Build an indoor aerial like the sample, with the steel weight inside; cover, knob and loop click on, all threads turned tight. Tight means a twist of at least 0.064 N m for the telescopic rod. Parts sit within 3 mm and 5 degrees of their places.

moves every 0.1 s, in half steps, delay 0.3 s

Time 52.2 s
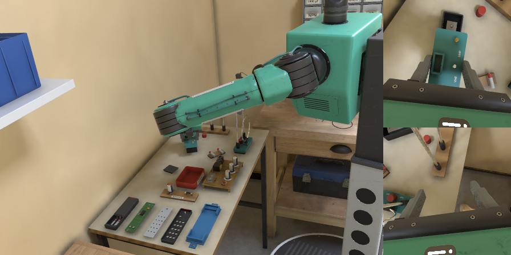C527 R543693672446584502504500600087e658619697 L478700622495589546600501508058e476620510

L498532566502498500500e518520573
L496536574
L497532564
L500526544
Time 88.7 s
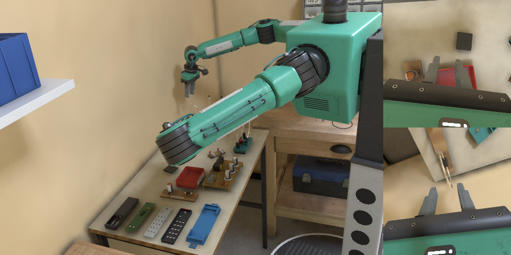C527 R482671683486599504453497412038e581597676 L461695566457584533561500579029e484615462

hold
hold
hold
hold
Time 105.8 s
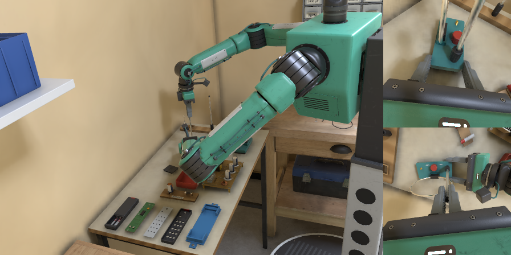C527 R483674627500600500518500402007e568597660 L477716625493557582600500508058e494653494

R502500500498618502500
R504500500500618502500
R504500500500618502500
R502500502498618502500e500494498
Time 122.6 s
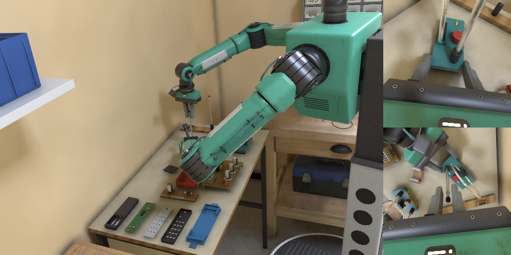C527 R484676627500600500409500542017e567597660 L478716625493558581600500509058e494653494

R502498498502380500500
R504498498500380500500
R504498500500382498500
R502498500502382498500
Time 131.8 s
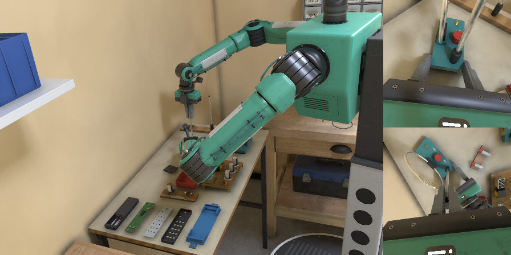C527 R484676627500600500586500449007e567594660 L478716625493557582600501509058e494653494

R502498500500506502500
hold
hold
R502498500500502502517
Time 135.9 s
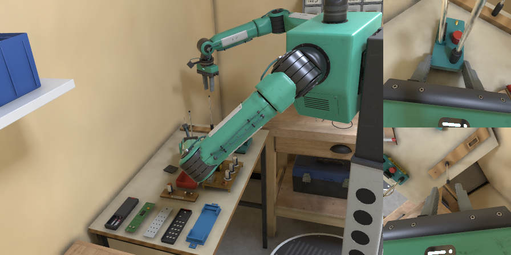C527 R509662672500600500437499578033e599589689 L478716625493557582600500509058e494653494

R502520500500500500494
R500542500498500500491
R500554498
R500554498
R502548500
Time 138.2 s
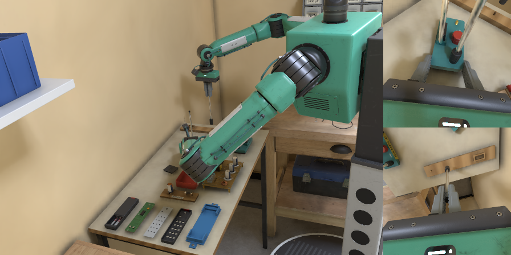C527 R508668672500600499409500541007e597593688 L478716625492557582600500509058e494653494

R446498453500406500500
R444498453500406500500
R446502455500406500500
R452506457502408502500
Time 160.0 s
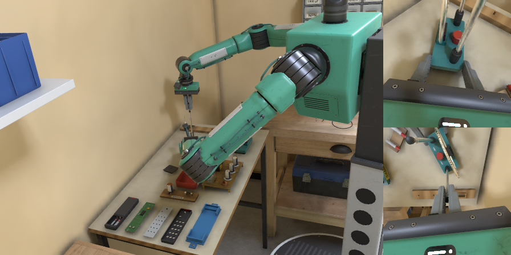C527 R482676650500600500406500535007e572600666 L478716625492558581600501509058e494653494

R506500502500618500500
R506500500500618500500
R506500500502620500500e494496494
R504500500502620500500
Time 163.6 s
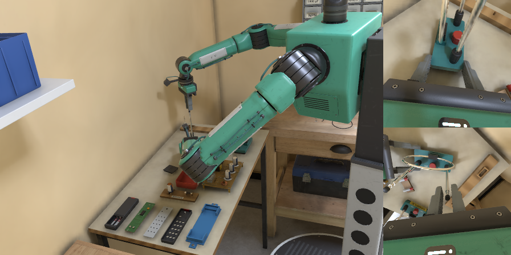C527 R483676651500600500451500587017e572600666 L478716625493557582600500509058e494653494

R502498500500386500500
R502498500500384500500
R504500500500394498500
R504500498500434498500
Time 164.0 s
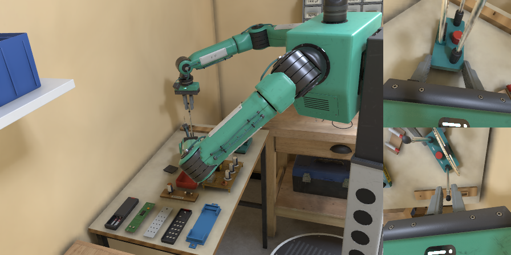C527 R483676651501600501402501519017e572600666 L478716625493557582600500509058e494653494

R502498498500476500500
hold
hold
R504498500500550500483
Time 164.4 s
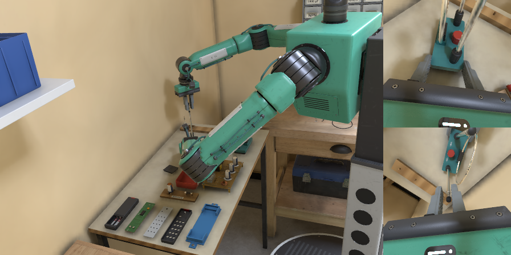C527 R483676651501600500413501450017e572600666 L478716625493557582600500509058e494653494

R504498500500600502500
R502498500500616502500
R504498502500618502500
R504498502500618502500
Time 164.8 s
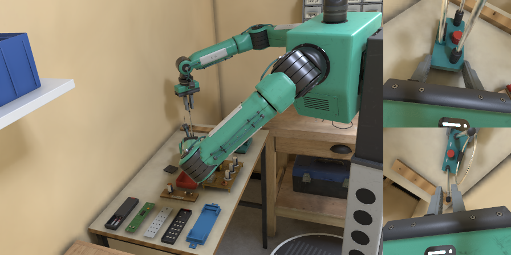C527 R483676650500600500412501452017e572600666 L478716625493557582600500509058e494653494

R504498502500618502500e496496496
R504498500500620500500
R504498500500620500500
R504498500500618502500
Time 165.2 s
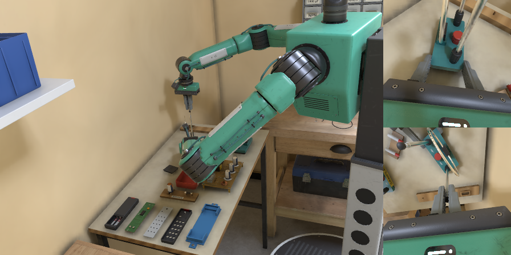C527 R483676650500600500411500547007e572600666 L478716625493557582600501509058e494653494

R504498500500618502500
R504498500502618502500
R504500500502618502500
R504500500500618502500
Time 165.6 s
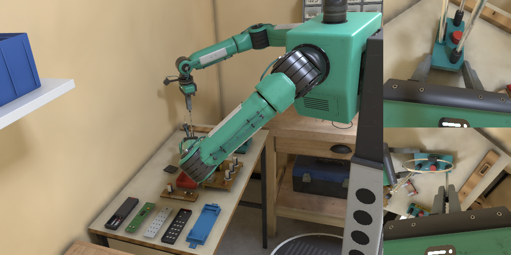C527 R483676651500600500481500598007e572600666 L478716625493557582600501508058e494653494

R504500500500618500500
R502500498500618500500
R502500498502620500500
R504498498502620500500
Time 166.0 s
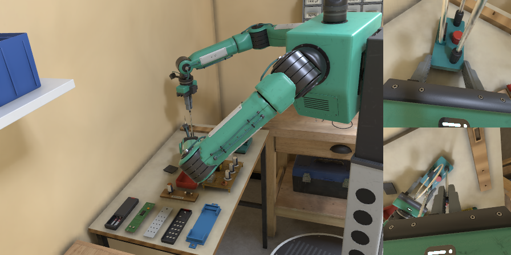C527 R483676651500600500564500577007e572599666 L478716625493557582600501508058e494653494

R504498500500616502500e494496496
R504498500500600502500
R504498500500580500500
R504498502500560500500
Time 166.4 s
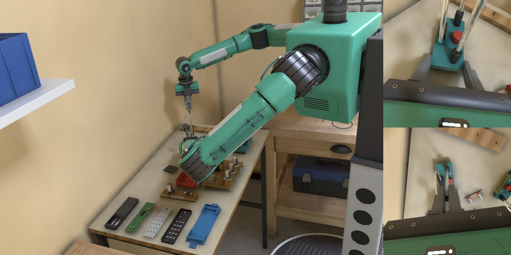C527 R483676650500600500600500498007e572599666 L478716625493557582600500508058e494653494

R504498502500544500500
R504498502500532500500
R504498500500522500500
R504498500500514500500
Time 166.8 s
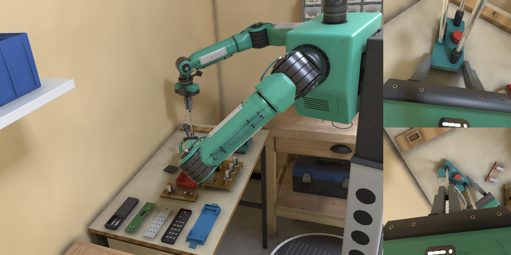C527 R483676650500600500580500440007e572598666 L478716625493557582600501508058e494653494

R504498500500510500500
hold
hold
R504498500500502500517
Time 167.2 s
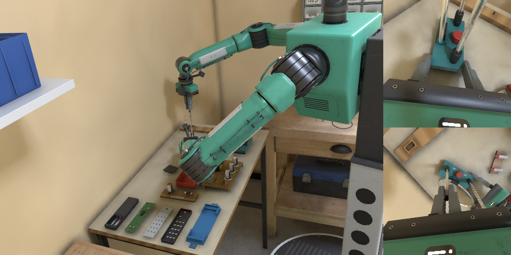C527 R483676650501600500568500427007e572598666 L478716625493557582600501508058e494653494

hold
hold
hold
hold
hold
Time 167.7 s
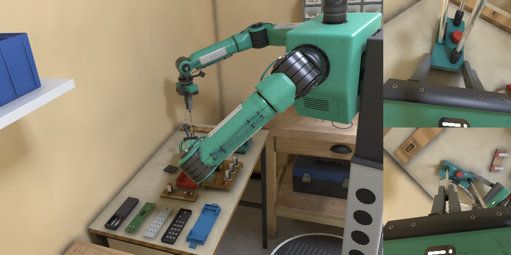C527 R483676650501600500566500425006e572598666 L478716625493557582600501508058e494653494

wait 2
R502476500 L500500500500500502522
R504450500500498502504 L500498496
R510428497502492504500 L503486480
R522420493504482508514 L506468464
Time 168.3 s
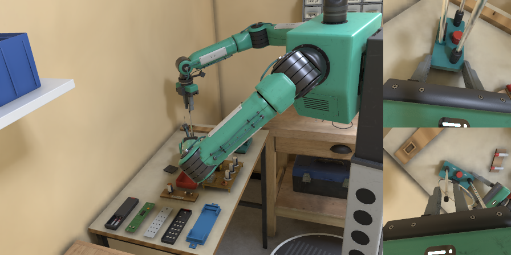C527 R483676651501600500566500425024e572598666 L478716625493557582600500509058e494653494

R545434488509460519500 L507448444
R563460483515438527512 L509436436500500500500
R569476482519434527500 L509430436
R563480483519440525506 L509434442
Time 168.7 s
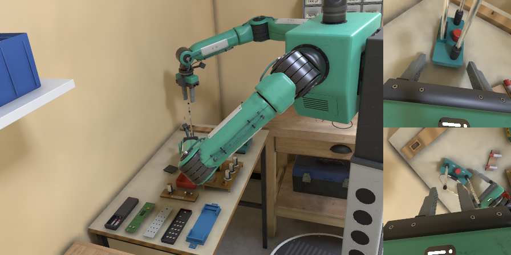C527 R484662650497600502571503429042e575590670 L478713621493557582600501509080e494652489

R549486485517452519500 L507446452
R535490490513466513500 L504462466e492468470
R518494495508484506500 L503478484e493478488
R508498498 L502492496
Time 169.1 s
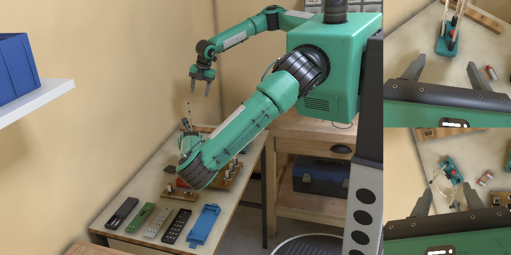C527 R496656647477597508590524464060e592583684 L479701609492557581600501509080e493645473

hold
hold
hold
hold
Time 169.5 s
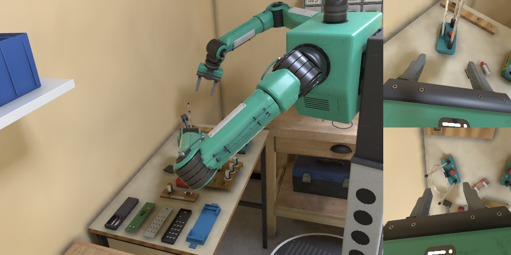C527 R502654645467594510593534486060e597582687 L480694603493557582600501509080e492641468

R502498500500498500500
R502498500
hold
hold
hold
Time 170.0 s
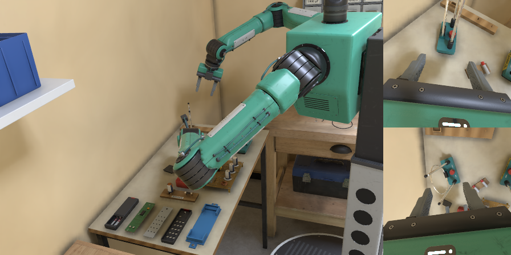C527 R502654645467594510593534486060e597582687 L480694603493557582600501509080e492641468

hold
hold
hold
hold
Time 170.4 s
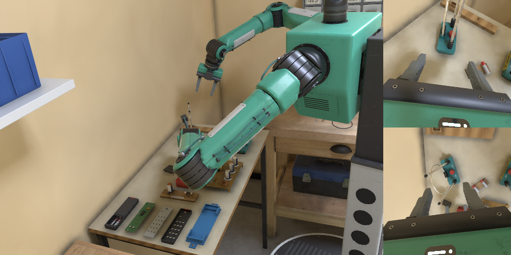C527 R502654645467594510593534486060e597582687 L480694603493557582600501509080e492641468

hold
hold
hold
hold
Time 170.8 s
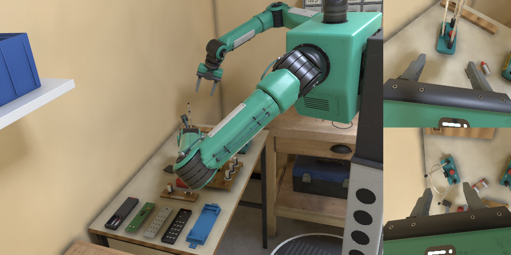C527 R502654645467594510593534486060e597582687 L480694603493557582600501509080e492641468

done
